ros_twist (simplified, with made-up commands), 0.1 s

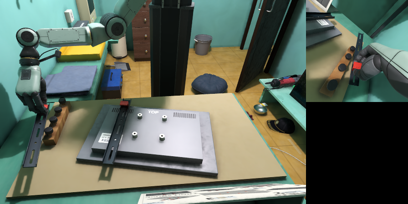R 631 -414 98, -1 0 -100, 96 26 -1, 8, tips 16 44 147, 31 75 150, 9 67 147, -13 50 70. Base. Camera 1128 142 595, -76 -16 -62, -20 98 -1

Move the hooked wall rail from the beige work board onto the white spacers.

twist: {linear: {x: 0.001, y: -0.001, z: 0.010}, angular: {x: 0.00, y: 0.00, z: 0.00}}
gripper: {position: 0.000}
thumb: {thumb_x: 0.000, thumb_y: 0.000, thumb_z: 0.000}
index: {index_x: 0.000, index_y: 0.000, index_z: 0.000}
middle: {middle_x: 0.000, middle_y: 0.000, middle_z: 0.000}
ring: {ring_x: 0.000, ring_y: 0.000, ring_z: 0.000}
cmd_vel: {linear: {x: 0.000, y: 0.000}, angular: {z: 0.00}}
